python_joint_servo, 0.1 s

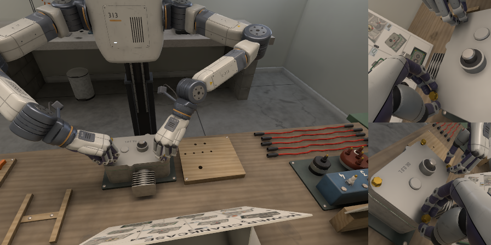R joints 78 36 -93 80 119 -56 -66, 560 -88 118, 0 6 -100, -10 99 6, 17, tips 15 31 124, 24 62 125, 6 63 125, -10 40 66, -21 40 59. L joints 81 45 -100 104 64 -38 25, 560 103 118, 3 -3 -100, -71 70 -4, 17, tips 15 -31 124, 23 -63 126, 6 -63 125, -10 -40 66, -21 -39 59. Torso joints 783. Base. Camera 991 80 604, -76 14 -63, 16 99 3
right.servo_j([1.364, 0.624, -1.625, 1.388, 2.082, -0.985, -1.152])
right.gripper.move(0.017)
right.move_thumb(0.015, 0.031, 0.124)
right.move_index(0.024, 0.062, 0.125)
right.move_middle(0.006, 0.063, 0.125)
right.move_ring(-0.010, 0.040, 0.066)
right.move_little(-0.021, 0.040, 0.059)
left.servo_j([1.419, 0.788, -1.750, 1.810, 1.111, -0.668, 0.439])
left.gripper.move(0.017)
left.move_thumb(0.015, -0.031, 0.124)
left.move_index(0.023, -0.063, 0.126)
left.move_middle(0.006, -0.063, 0.125)
left.move_ring(-0.010, -0.040, 0.066)
left.move_little(-0.021, -0.039, 0.059)
torso.move(0.783)
base.move(0.000, 0.000, 0.000)

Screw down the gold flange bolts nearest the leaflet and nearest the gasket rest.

right.servo_j([1.353, 0.498, -1.583, 1.180, 2.145, -1.273, -1.505])
right.move_index(0.024, 0.062, 0.126)
right.move_middle(0.006, 0.062, 0.125)
right.move_little(-0.021, 0.039, 0.059)
left.servo_j([1.272, 0.758, -1.581, 1.892, 0.749, -0.962, 0.942])
left.gripper.move(0.018)
left.move_middle(0.006, -0.062, 0.125)
left.move_little(-0.022, -0.039, 0.059)
